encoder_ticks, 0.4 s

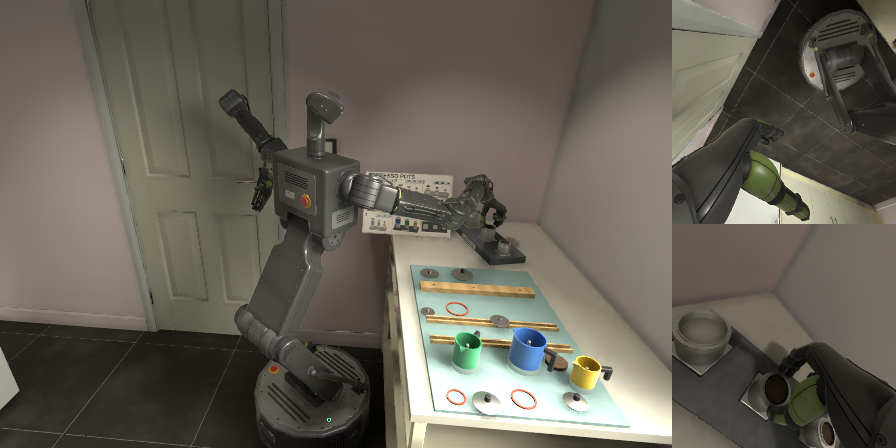R joints 68 37 -55 58 38 -70 47, 677 -374 97, 1 1 -100, 87 -49 0, 49, tips 15 15 125, 24 78 126, 6 78 125, -10 41 62, -22 40 56. L joints 16 133 -61 138 116 -70 31, 26 380 161, -88 -37 -30, -21 -25 94, 96, tips 15 12 123, 21 -106 124, 4 -106 125, -13 -107 122, -28 -104 102. Torso joints 456. Base. Camera -857 -976 785, 64 64 -42, 71 -70 2
2818,2464,1417,2712,2480,1246,2586,49,15,15,125,24,78,126,6,78,125,-10,41,62,-22,40,56,2235,3567,1358,3621,3364,1247,2403,96,15,12,123,21,-106,124,4,-106,125,-13,-107,122,-28,-104,102,456,0,0,2048

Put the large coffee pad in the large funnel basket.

2819,2465,1418,2716,2481,1243,2586,55,15,12,125,24,82,126,6,82,125,-10,41,65,-22,40,58,2235,3567,1358,3621,3364,1247,2403,96,15,12,123,21,-106,124,4,-106,125,-13,-107,122,-28,-104,102,456,0,0,2048
